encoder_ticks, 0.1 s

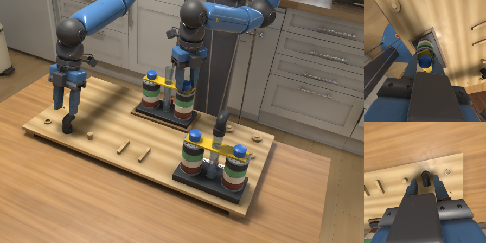R joints 1 26 60 0 -71 0, 644 -228 118, 26 -1 -97, -1 -100 0, 43. L joints -25 4 103 0 -107 77, 422 59 177, 0 0 -100, 80 -60 0, 39. Torso joints 790. Base. Camera 1306 383 741, -75 -27 -60, -40 91 8
2062,2344,2728,2047,1241,2043,43,1768,2091,3219,2048,835,2929,39,790,0,0,2048

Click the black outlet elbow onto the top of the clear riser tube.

2062,2345,2728,2047,1241,2043,43,1766,2091,3220,2048,833,3238,39,790,0,0,2048
